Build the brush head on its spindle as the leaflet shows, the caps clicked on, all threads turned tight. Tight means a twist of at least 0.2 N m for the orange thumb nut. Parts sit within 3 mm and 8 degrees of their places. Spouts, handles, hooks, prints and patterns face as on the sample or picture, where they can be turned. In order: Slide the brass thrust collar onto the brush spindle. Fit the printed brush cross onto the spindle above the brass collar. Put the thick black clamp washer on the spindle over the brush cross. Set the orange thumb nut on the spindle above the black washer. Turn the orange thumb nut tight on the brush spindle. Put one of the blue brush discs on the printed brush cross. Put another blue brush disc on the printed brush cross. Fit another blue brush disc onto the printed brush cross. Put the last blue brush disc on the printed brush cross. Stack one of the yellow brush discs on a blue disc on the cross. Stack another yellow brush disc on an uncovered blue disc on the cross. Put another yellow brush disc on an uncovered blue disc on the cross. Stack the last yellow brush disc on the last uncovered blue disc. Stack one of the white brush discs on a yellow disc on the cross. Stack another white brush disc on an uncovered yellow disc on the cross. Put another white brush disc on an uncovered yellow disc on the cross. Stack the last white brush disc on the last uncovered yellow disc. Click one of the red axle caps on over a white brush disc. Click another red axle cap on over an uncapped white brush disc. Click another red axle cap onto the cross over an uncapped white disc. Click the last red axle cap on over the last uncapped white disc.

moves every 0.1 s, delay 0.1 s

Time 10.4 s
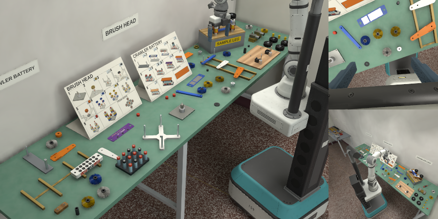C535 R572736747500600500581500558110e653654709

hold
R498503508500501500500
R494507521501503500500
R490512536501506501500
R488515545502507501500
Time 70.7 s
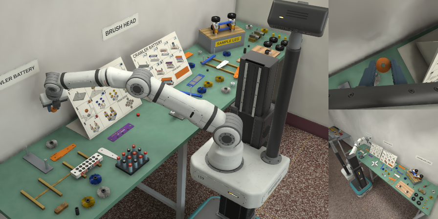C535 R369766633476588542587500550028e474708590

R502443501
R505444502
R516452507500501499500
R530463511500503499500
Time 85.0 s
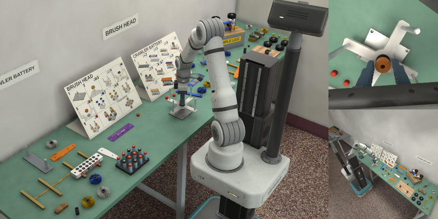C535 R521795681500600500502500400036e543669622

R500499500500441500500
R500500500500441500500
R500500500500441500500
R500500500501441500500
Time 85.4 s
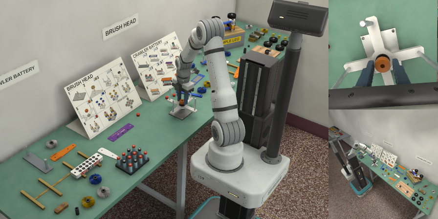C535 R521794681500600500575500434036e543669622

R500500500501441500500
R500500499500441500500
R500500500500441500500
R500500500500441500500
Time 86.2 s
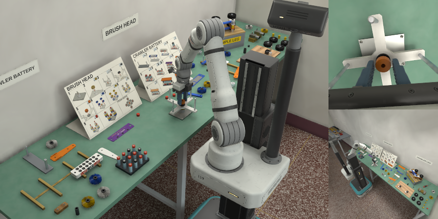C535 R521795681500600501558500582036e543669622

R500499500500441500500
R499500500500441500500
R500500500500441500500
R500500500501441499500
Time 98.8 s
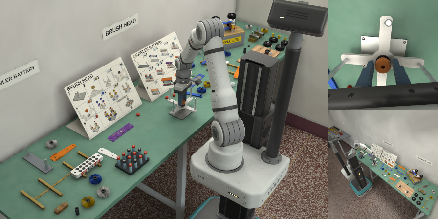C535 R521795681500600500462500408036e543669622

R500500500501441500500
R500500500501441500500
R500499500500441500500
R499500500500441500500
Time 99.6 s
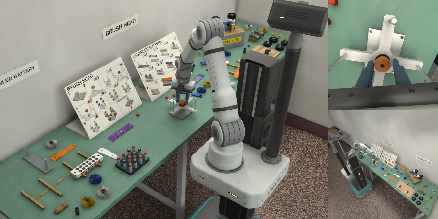C535 R521795681499600500596501471036e543669622

R500500500500441500500
R500500500500441500500
R500500500500441500500
R500500500500441500500
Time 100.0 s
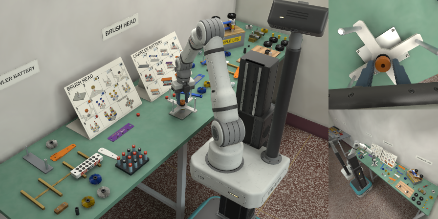C535 R521795681499600500586500551036e543669622

R500500500500441500500
R500500500501441500500
R500500500501441500500
R500499500501441499500
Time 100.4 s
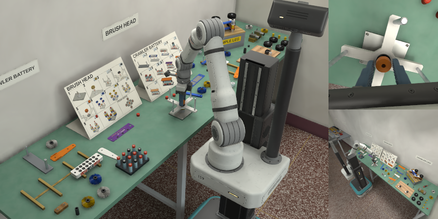C535 R521795681499600500520500598036e543669622

R500500500500441499500
R500500499500441500500
R500500500500441500500
R500499500500441500500
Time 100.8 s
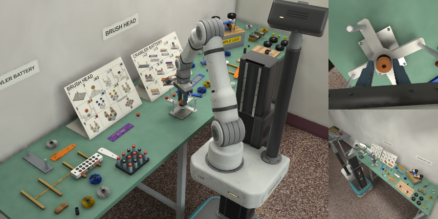C535 R521795681499600500441500581036e543669622

R499500500500441500500
R500500500500441500500
R500500500501444500500
R500499500501464500500
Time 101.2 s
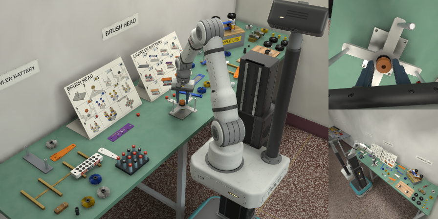C535 R521795681500600500401500511036e543669622

R500500500500485500500
R500500500
hold
R500499499500501500487
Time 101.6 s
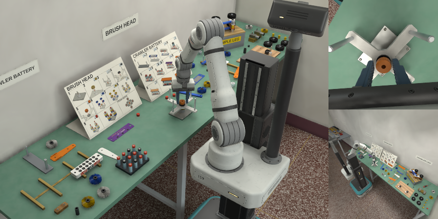C535 R521795681500600500401500489036e543669622

hold
R500500500
hold
hold
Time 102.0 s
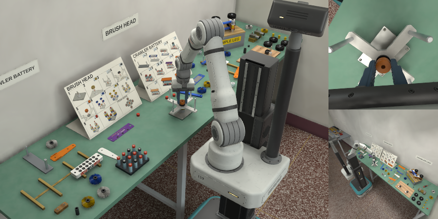C535 R521795681499600500401500489028e543669622

hold
R500500500500503500494
R500500500500523500500
R500500500500544500500
R501500500500556500500
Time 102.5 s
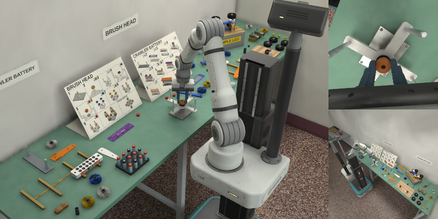C535 R521795681500600500400500510028e543669622

R501500500500559500500
R501500500500559500500
R502500500500559500500
R502500500500559500500
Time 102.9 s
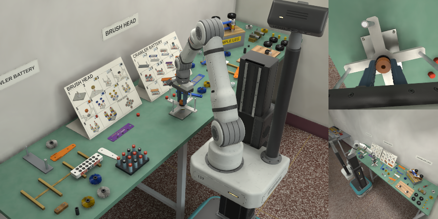C535 R521795681500600500439500579028e543669622

R502500500500560501500
R502500499500559501500
R502500499500559500500
R502501499499559500500
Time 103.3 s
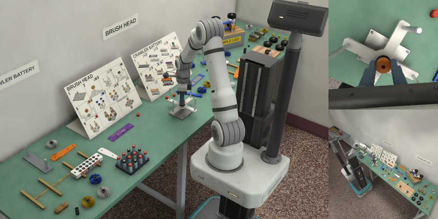C535 R521795682499600501518499598028e543669622

R502501498499559500500
R502501498499559500500
R502501498499559500500
R502501497499559501500
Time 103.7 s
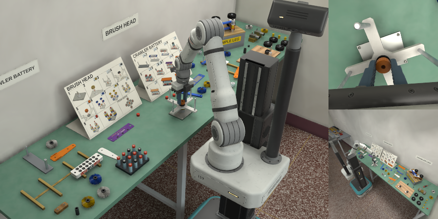C535 R521795682500600501585500553028e543669622

R501501497499559501500
R501501497499559501500
R501501497499559501500
R500501497499560501500
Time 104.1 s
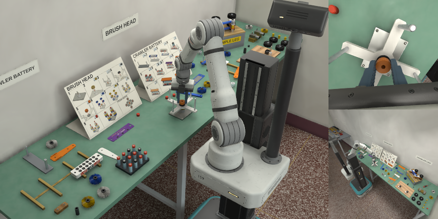C535 R521795682501600501596500473028e543669622

R500501497499560502500
R500501497500559502500
R499501497500559501500
R499501498500560501500
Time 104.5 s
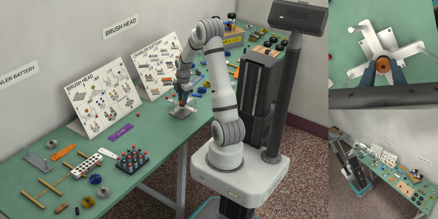C535 R521795682500600501546500411028e543669622

R500501498500561501500
R501501499499561501500
R501500499500561501500
R500500499500562500500
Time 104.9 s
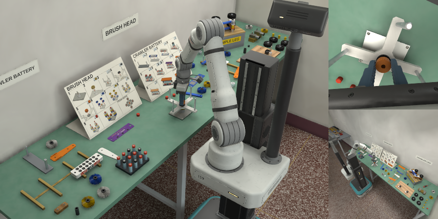C535 R521795682499600500466500406030e543669622

R500500499499558500500
R500500499500538500500
R500500499500518500500
R500500500500505500493
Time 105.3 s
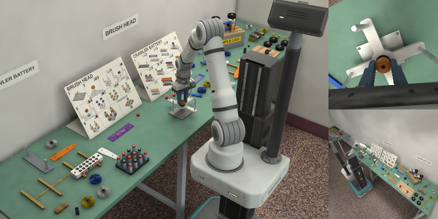C535 R521795681499600501417500444029e543669622

hold
hold
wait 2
R500500500500501500510
R500500500500501500508
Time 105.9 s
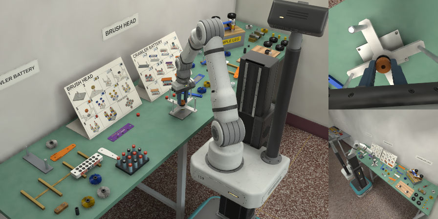C535 R521795681500600500416500446028e543669622

hold
hold
R500500500500488500500
R500500500500466500500
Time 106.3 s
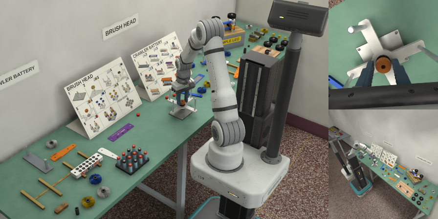C535 R521795681500600500416500446036e543669622

R500500500500448500500
R500500500500442500500
R500500499500441500500
R500500499500441500500
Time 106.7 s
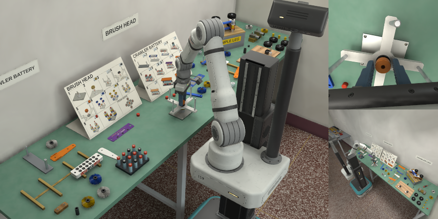C535 R521795681499600500471500404036e543670622

R500500500501441500500
R500500500501441500500
R500500500500441500500
R500500500500441499500
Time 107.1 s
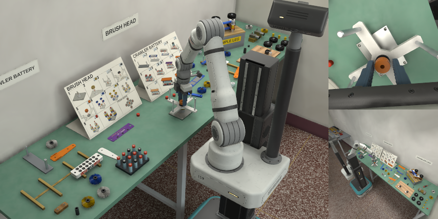C535 R521796681499600501552501414036e543669622

R500500500500441499500
R500499500500440500500
R500499500500441500500
R500500500500441500500
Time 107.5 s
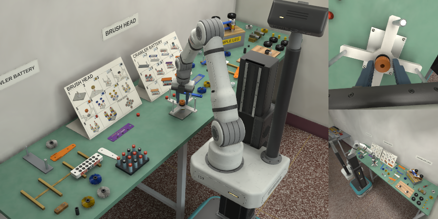C535 R521795681499600500598501481036e543669622

R499500499500441500500
R500500500500441500500
R500500500501441500500
R500500500501441500500
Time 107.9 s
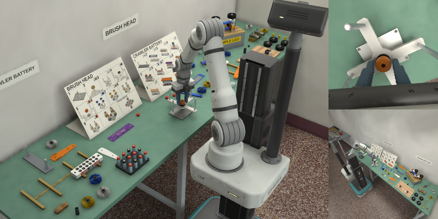C535 R521795681499600500580500560036e543669622

R500500500500441500500
R500500500500441499500
R500500500500441499500
R500499500501441500500
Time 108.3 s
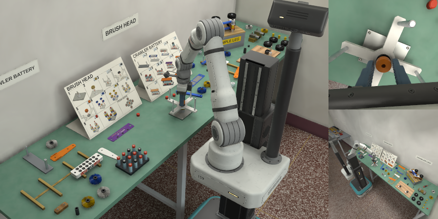C535 R521796681500600500510500600036e543670622

R500500500500441500500
R500500500500441500500
R499500500500441500500
R500499500501441500500
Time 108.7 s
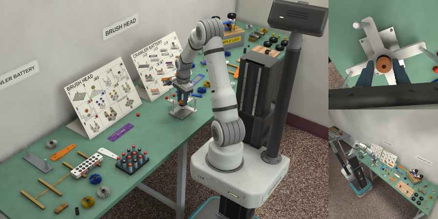C535 R521796681500600500433500574036e543670622

R500500500501441500500
R500500499500441500500
R500500500500453500500
R500500500500475500500
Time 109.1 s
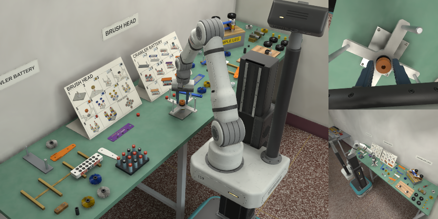C535 R521796681499600500400499502036e543670622

R500500500
hold
hold
R500499500500500500487
hold
